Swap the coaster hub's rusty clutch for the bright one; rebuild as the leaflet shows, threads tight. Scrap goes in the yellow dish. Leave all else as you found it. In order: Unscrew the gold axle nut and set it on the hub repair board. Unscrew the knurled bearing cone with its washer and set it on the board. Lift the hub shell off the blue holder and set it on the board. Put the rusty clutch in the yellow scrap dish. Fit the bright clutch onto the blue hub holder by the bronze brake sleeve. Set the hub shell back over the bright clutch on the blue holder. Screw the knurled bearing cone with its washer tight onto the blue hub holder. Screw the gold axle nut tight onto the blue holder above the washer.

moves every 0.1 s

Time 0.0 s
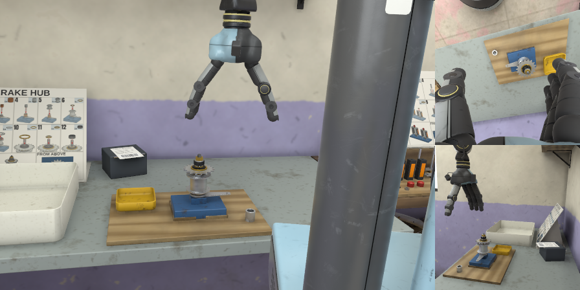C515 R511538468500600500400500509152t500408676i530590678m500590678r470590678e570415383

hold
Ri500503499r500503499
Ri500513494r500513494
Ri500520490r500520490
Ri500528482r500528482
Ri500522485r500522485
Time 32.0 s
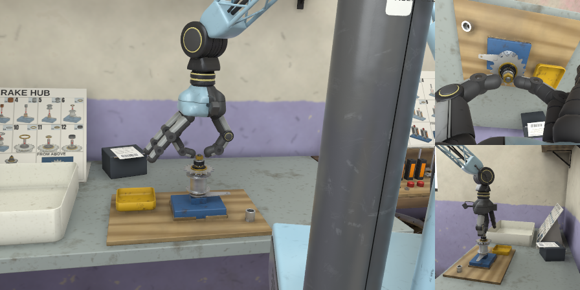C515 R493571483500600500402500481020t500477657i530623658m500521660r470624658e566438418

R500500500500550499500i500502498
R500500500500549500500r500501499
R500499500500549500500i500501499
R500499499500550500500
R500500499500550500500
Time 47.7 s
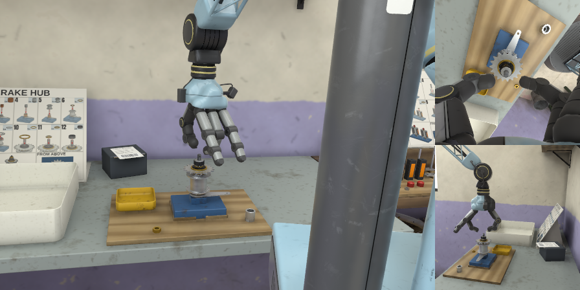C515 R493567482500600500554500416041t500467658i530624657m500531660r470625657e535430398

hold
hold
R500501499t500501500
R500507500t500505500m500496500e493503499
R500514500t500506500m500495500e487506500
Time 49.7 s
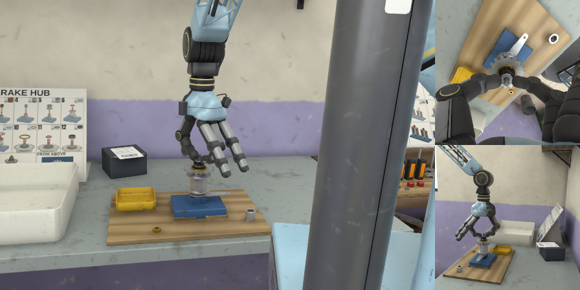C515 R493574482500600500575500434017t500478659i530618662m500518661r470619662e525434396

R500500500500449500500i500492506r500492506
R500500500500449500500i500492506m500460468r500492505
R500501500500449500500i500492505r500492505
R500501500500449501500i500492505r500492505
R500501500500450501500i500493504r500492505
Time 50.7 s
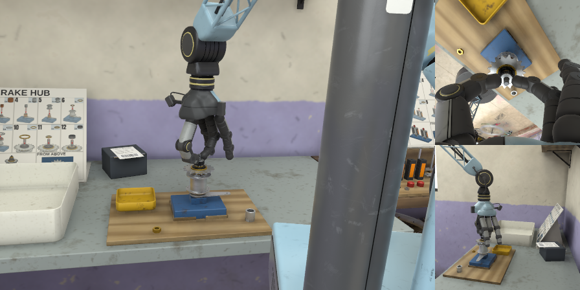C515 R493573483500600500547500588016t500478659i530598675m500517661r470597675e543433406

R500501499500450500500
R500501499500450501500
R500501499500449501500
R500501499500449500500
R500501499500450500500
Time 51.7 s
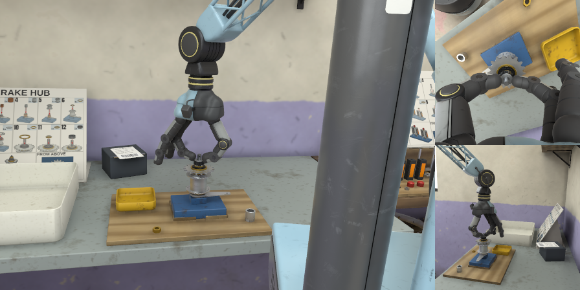C515 R493574483500600500403500526016t500478659i530595676m500517661r470594676e561438418

R501501499500450501500
R501501499500450501500
R501501500500450500500
R501501500500450500500
R501501500499450500500
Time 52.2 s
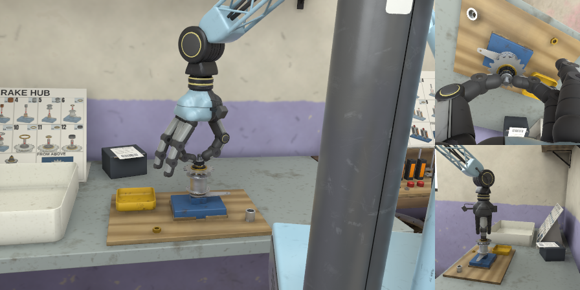C515 R493574482500600501414501448016t500478659i530595676m500517661r470594676e571442423

R501501500499450501500
R501501500499450500500
R501501500500450500500e525520517
R501501500500451500500
R501500500499452501500
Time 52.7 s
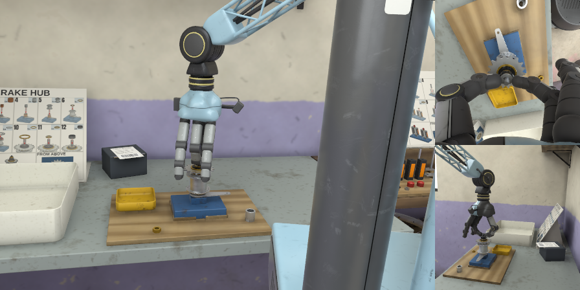C515 R493574482500600501495501400016t500478659i530595676m500517661r470594676e582450431

R501500501499452500500e520520514
R501501501500452500500
R501500501500452500500
R500500501500454500500
R500500501499469500500
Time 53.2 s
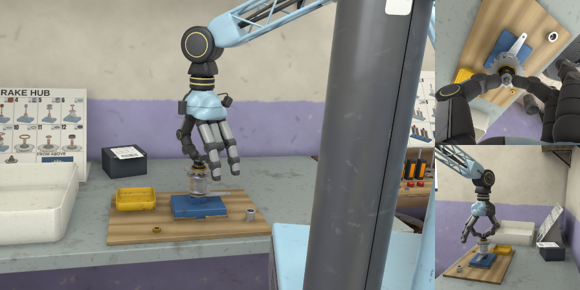C515 R494574482500600500572500430016t500478659i530595676m500517661r470594676e590459437

R500500500500487500500
R500501500500498500500
hold
Rt500522486m500466476
Rt500509495m500485493
Rt500499500m500499500
R499501501500501500500m500501500
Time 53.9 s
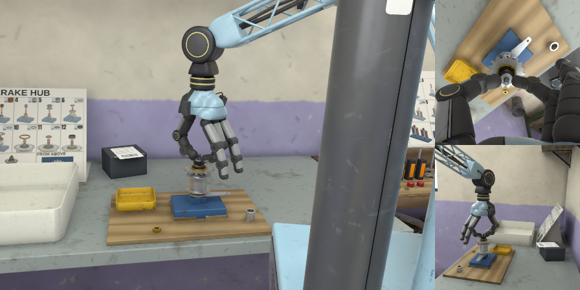C515 R494574482500600500580500439016t500478659i530595676m500517661r470594676e591460438

R499501501500504500500t500499500
R499501501500519500500t500498500m500502500e495496498
R499500500500536500500t500496500m500503500
R499500500500546500500t500494500i500508496m500507500r500509496
R499500500500548500500t500496499i500517491m500508499r500517491
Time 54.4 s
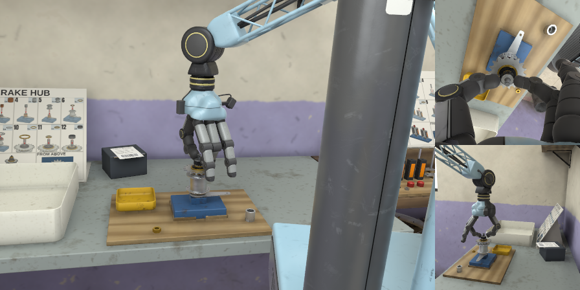C515 R493574483500600500547500412024t500474659i530596676m500521661r470596676e587456435

R500500500500548500500t500498499i500519489m500505499r500517491
R501499500500548500500t500500499i500516489m500501499r500516489
R500499500500548500500i500512491r500515489e484486489
R500500500500548500500i500511491r500512491
R500500500500549500500m500499500
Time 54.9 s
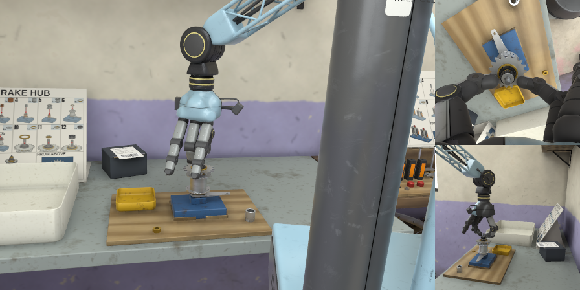C515 R493574483500600500464500407030t500473658i530620661m500526660r470622660e579448429

R500499499500550500500i500505496r500503497
R500499499500550500500
R501500501500550500500
R501500500499550500500r500504496
R500499500499550500500e483491491
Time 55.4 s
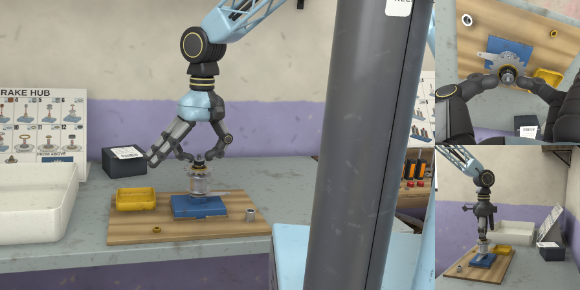C515 R493574483499600500405500470029t500473658i530625657m500525660r470622660e569441422

R500499500500550499500
R500500500500550499500
R500500499500550500500
R501500500500550500500
R501499500500550500500
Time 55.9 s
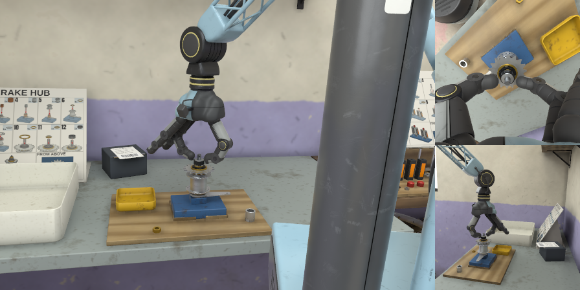C515 R493574483500600500417500556029t500473658i530625657m500525660r470622660e559436416

R500500499500550500500
R500500500500550499500
R500500500500549499500
R500500500500549500500e485497491
R500500499500550500500
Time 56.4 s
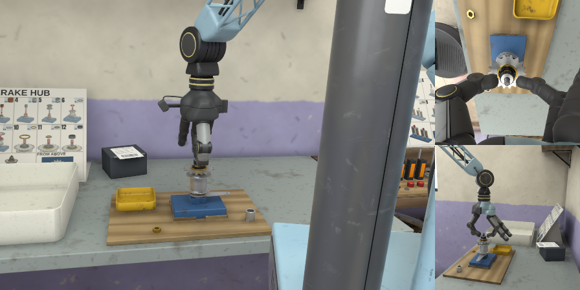C515 R493574483500600500491500600029t500473658i530625657m500525660r470622660e550434410

R501499499500550500500
R499499500500550499500
R500500500500550499500
R500500500500550500500
R500500500501550500500
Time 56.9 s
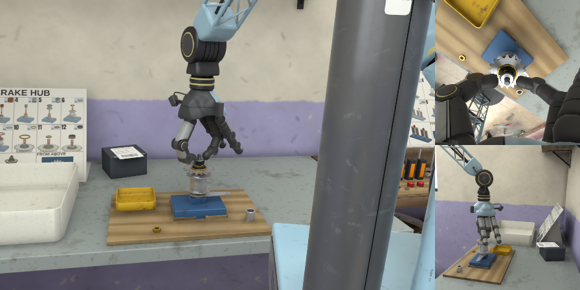C515 R493574483500600500572501569029t500473658i530625657m500525660r470622660e541433405

R500500500500550499500
R500500499500550499500
R501500500500550499500
R501499500500549500500
R500500500500549500500e485501493
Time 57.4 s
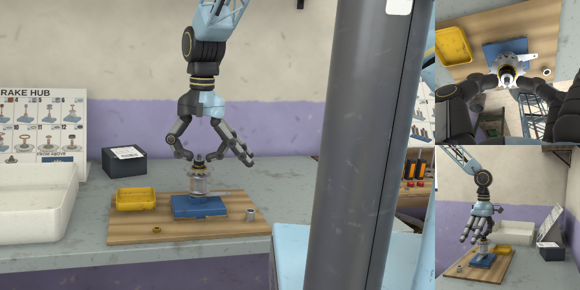C515 R493573483500600500599500487029t500473658i530625657m500525660r470622660e532433400

R500500500500550499500
R500500500500550499500
R499500500500549499500
R500500500500534500500
R500500500500515500500
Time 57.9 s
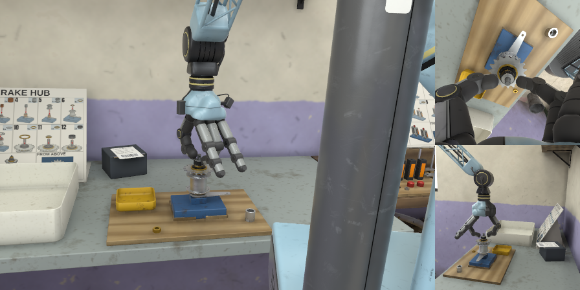C515 R493573483500600500558500419029t500473658i530625657m500525660r470622660e524435395

hold
R501500500
Rt500501500m500499500r500503497
Rt500505500m500495500
R500499500500499500500
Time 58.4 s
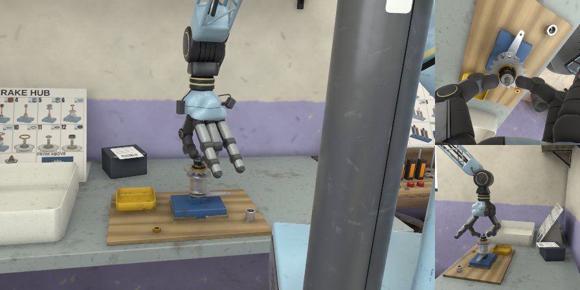C515 R493573483500600500556500417025t500475658i530625657m500523660r470621660e523435395

R500500499m500495500
R501500499500499500500t500503500m500495500
Rt500503500m500495500
R501500500500499500500t500499499m500499499
Rt500502498i500498501m500495497r500502498
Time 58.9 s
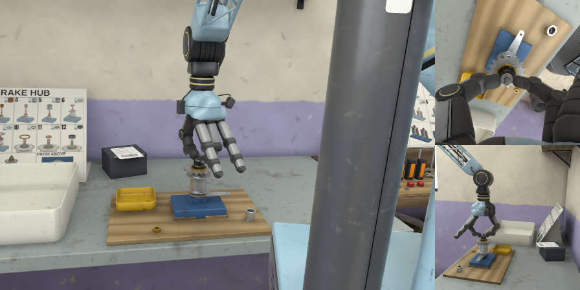C515 R493573482500600500558500418019t500477658i530625657m500519661r470621660e524434395

R501500500500498500500t500504497i500494505m500491495r500498502
R501500500500483500500t500506496i500492507m500489494r500494505
R501499500500465500500i500492506r500492506
R501499500500453500500t500508496i500492506m500488494r500492506
R501499501500450501500i500492506r500493505
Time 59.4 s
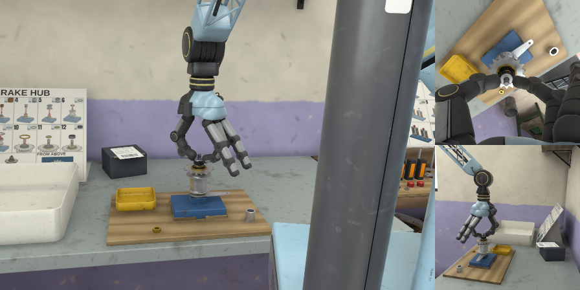C515 R493574482501600500590499456019t500476658i530614666m500518660r470612667e528434397

R500499501500450501500i500492505r500494504
R500499501500450501500i500492505r500495503
R500499501500450500500i500492505
R500499501500450500500i500492504r500496502e521499510
R500499501500450501500i500493504r500496502
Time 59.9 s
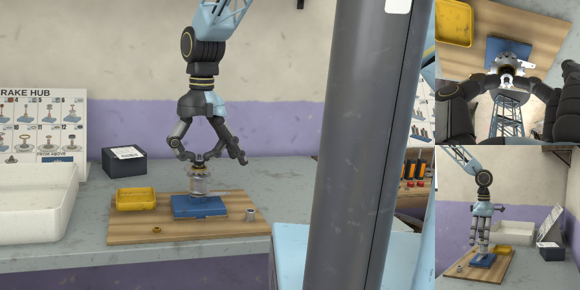C515 R493573483501600500594499535019t500477658i530604672m500519660r470606671e537433403

R500499500500450501500r500495503
R500499500500450501500i500495502r500495503
R500500500500450501500
R500500500500450501500
R499499500500450500500i500498501r500499500
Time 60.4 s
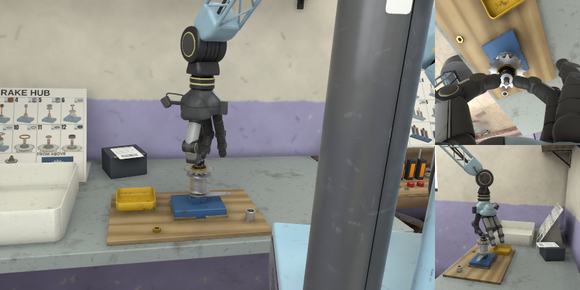C515 R493573483500600500523500597019t500477658i530596676m500519660r470600675e546433408

R499499500500450500500
R499500500500450500500
R500500500500450501500r500498501
R500499500500450501500
R500499499500450500500
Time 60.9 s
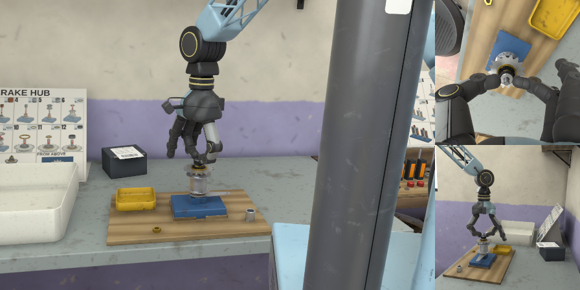C515 R493573483500600500439500579019t500477658i530594677m500519660r470597676e555435413

R500500499500450500500e521507512
R500500499499450500500
R500499499499450500500
R500499499500450500500
R500499499500450501500
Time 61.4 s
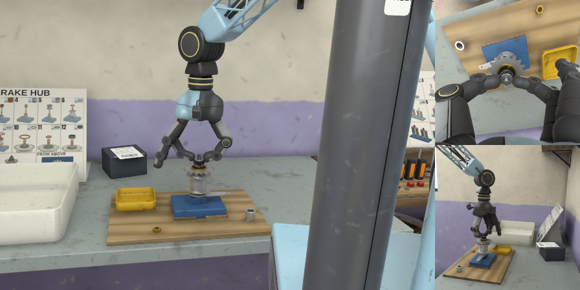C515 R493573483500600500400500502019t500477658i530594677m500519660r470597676e564439419

R500499499500450501500
R501500499500450500500
R501499499500450500500
R501499499499450500500
R501499499499450500500e522515515
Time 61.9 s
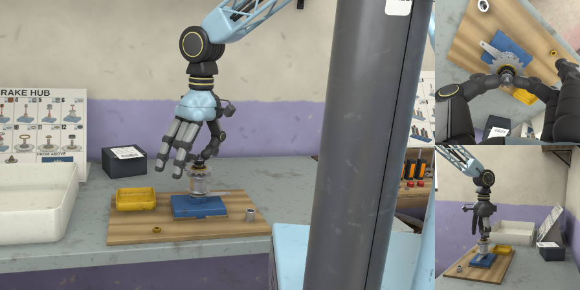C515 R493573482500600500430500429019t500477658i530594677m500519660r470597676e574444425

R501499499500450500500
R501499500500451501500
R501499500500452500500
R501499500500452500500
R501499500500452500500
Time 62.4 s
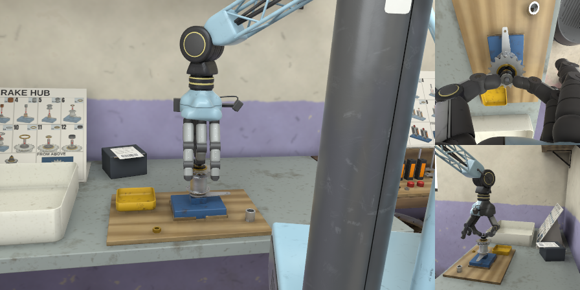C515 R493573482500600500518500402019t500477658i530594677m500519660r470597676e583452432

R501499500500452501500e519519512
R501499500500452501500
R501499500500453500500
R501499500500466500500
R501499500500484500500
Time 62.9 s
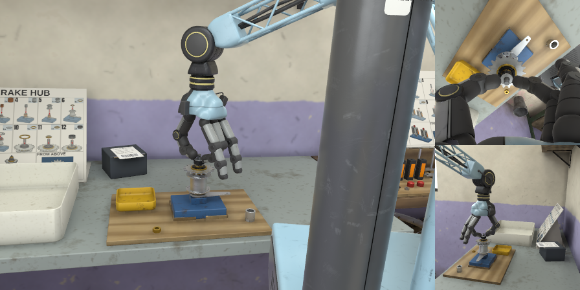C515 R493573482500600500577500437019t500477658i530594677m500519660r470597676e591460438

hold
hold
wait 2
R500499500t500505497m500492496r500499500
R500499501500501500500t500501499m500498499r500499500
Rt500499500m500501500r500501500
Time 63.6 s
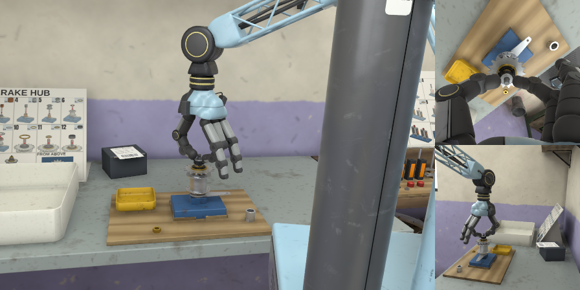C515 R493573483500600500579500439019t500477658i530594677m500519661r470596676e591461438

R499499501500504500500r500501500
R499500500500520500500t500498500m500501500
R499500500500537500500t500498500m500501500e490488493
R500500499500546500500t500495500m500504500
R500500500500548500500t500496500i500506497m500505500r500505497
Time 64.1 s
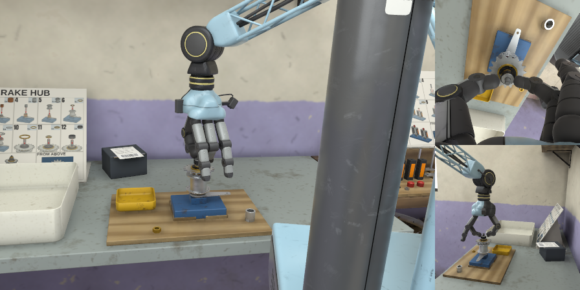C515 R493574483500600500538500408025t500474658i530594677m500522661r470597676e588456436

R500500500500548500500t500498500i500517491r500514491
R500499499500548500500i500523486m500502499r500520487
R501499500500548500500i500521486r500519487e484484488
R500499500500549500500i500514489r500513490
R500500500500549499500i500509493r500509493
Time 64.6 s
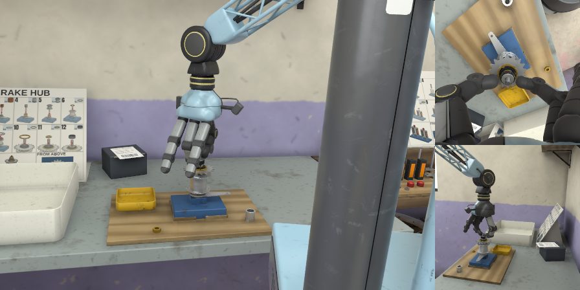C515 R493573483500600500454500411029t500472658i530620660m500525660r470620661e579447429

R499500499500550499500t500501500i500505496
R500499499500550500500i500503498r500504497
R500499500500550500500e484489489
R501500500500550500500
R500500500500550500500
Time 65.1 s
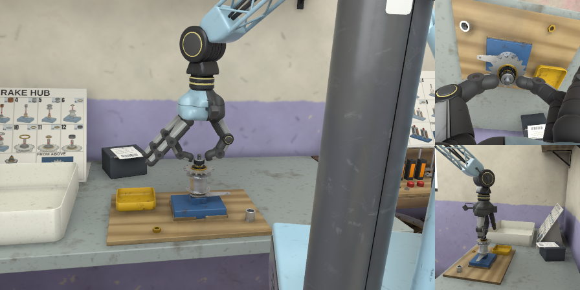C515 R493574483500600500402500480028t500473658i530624658m500525660r470625657e569441422

R500500500500550500500i500501499
R500499500500550500500
R500500500500550500500
R500499500500550499500
R500499499500550499500i500502498
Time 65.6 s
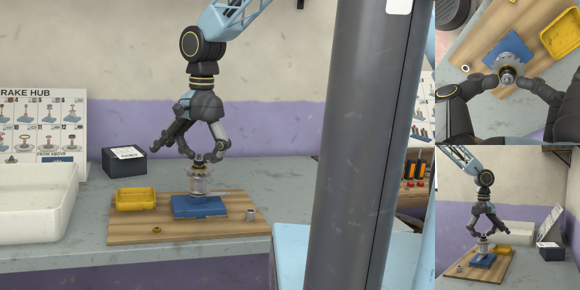C515 R493573483500600500423500564028t500473658i530623658m500525660r470625657e559436416

R500500500500549500500
R501500500500549500500
R501500500500550500500
R500500500500550500500e484497491
R500500500500550500500
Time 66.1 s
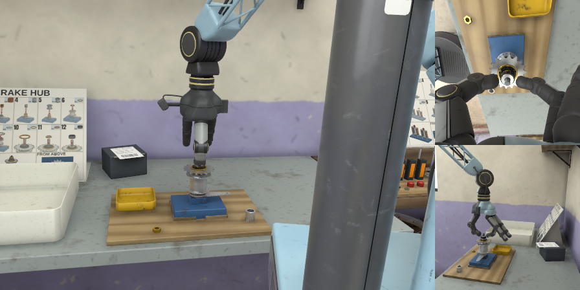C515 R493573483500600500502500600028t500473658i530623659m500525660r470625657e550434410

R500499500500550499500
R500499500500550499500
R499500500500550500500
R501500500500550500500
R501500499500550499500
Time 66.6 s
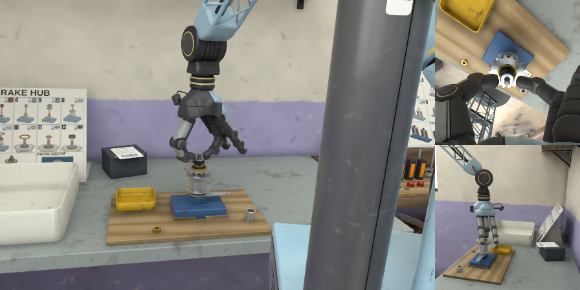C515 R493573483500600500579501561028t500473658i530623659m500525660r470625657e541433405

R500500499500550499500
R500500500500550499500
R501500501500549499500
R500500500500549500500e485501492
R500500499501550500500
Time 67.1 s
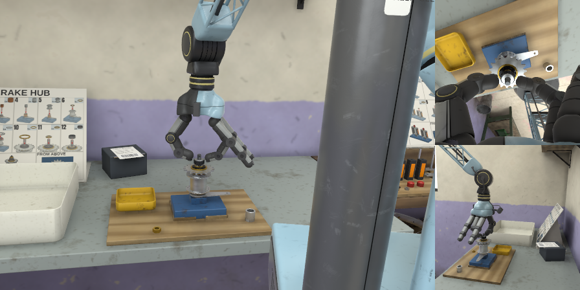C515 R493573483500600500597500477028t500473658i530623659m500525660r470625657e532433400

R501500500500550499500
R500500500500550499500
R499500500500548499500
R500499499500532500500
R500499500500513500500
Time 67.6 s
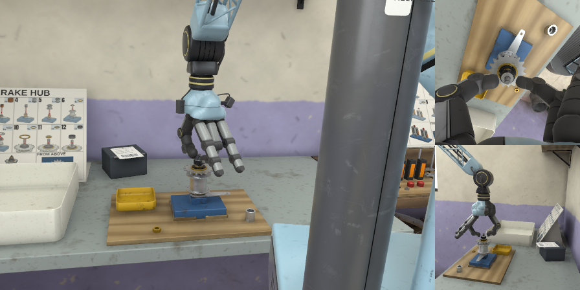C515 R493573482500600500557500418028t500473658i530623659m500525660r470625657e524434395

hold
hold
R501500499t500501500i500502498m500499500
R501500499t500505500m500495500
R501500499500499500500
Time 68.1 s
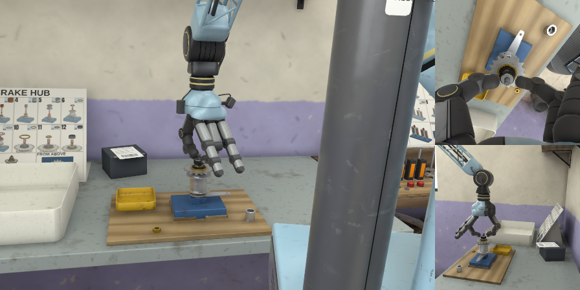C515 R493573483500600500557500418024t500475658i530622659m500522660r470625657e524435395

Rm500495500
R500500500500499500500t500503500m500495500
R501500500500499500500t500498500m500495500
Rt500499500m500499500
R501500499500496500500t500502498i500501499m500495497r500497502
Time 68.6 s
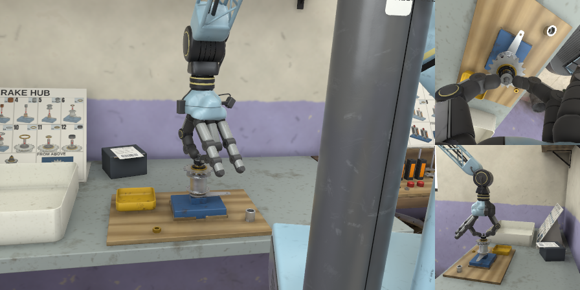C515 R493573482500600500558500419019t500476658i530622659m500518660r470625657e524434395

R501500500500480500500t500505497i500497502m500492495r500493506
R501500500500462500500t500507496i500493505m500489494r500493506
R501499501500451500500i500492506r500492506
R501499501500449501500t500508496i500494504m500488494r500492506e522497511
R501499501500450501500i500498501r500492506
